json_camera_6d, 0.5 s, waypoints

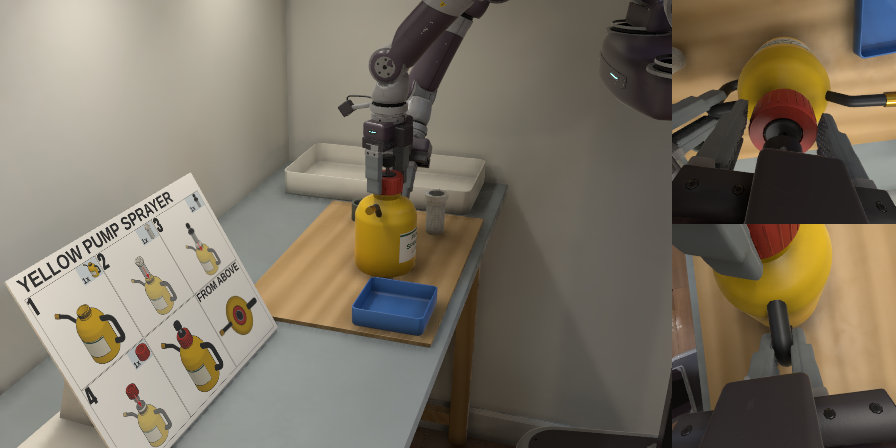R 126 -55 1597, -19 97 -18, -95 -13 30, 18. L 97 -81 1491, 0 92 39, -64 30 -71, 70. Camera 694, 0 -92 -39
{"right": {"position": [0.126, -0.055, 1.597], "rotation": [-0.264, -0.226, -0.938, -0.946, -0.128, 0.297], "gripper": 0.018}, "left": {"position": [0.097, -0.081, 1.491], "rotation": [0.769, 0.246, -0.590, -0.639, 0.301, -0.707], "gripper": 0.070}}

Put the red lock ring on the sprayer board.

{"right": {"position": [0.126, -0.055, 1.597], "rotation": [-0.263, -0.224, -0.939, -0.947, -0.129, 0.296], "gripper": 0.007}, "left": {"position": [0.097, -0.080, 1.491], "rotation": [-0.123, 0.383, -0.916, -0.992, -0.047, 0.114], "gripper": 0.070}}
